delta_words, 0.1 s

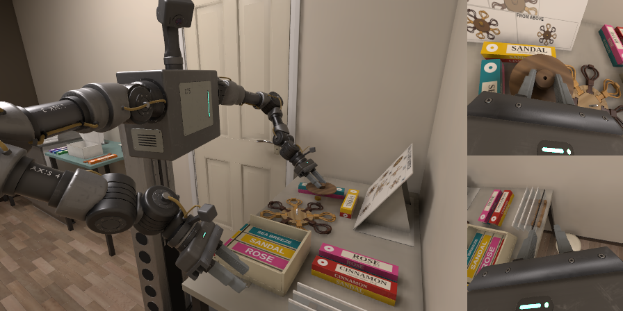R -1 374 405, 76 64 -15, -19 0 -98, 36. L 373 475 1054, 57 60 -56, -70 1 -71, 36. Base. Camera 1423, -1 30 95, 100 4 0

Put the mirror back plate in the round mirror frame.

R right 0 L left 47 near 36 cw 5 close 10 B500500500
